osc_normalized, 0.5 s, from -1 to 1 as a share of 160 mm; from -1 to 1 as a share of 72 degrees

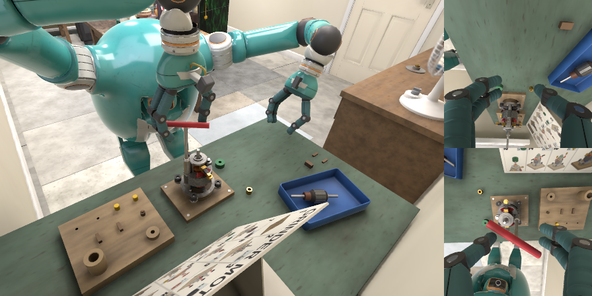R 484 -89 239, 0 1 -100, 12 -99 -1, 65, tips 0 -42 146, 12 41 146, -12 40 147. L 467 222 131, 5 -42 -91, 99 12 0, 49, tips 0 34 146, 12 -33 147, -12 -33 147. Base. Camera 854 -263 526, -62 45 -65, 54 84 7

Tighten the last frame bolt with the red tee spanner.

[-0.006, -0.004, 0.125, -0.001, -0.007, 0.300, 0.01, 0.000, 0.010, -0.001, 0.000, -0.012, 0.000, 0.000, -0.010, 0.000, 0.000, 0.000, 0.000, 0.000, 0.000, 0.000, 0.21, 0.000, 0.000, 0.000, 0.000, 0.000, 0.000, 0.000, 0.000, 0.000, 0.000, 0.000, 0.000]
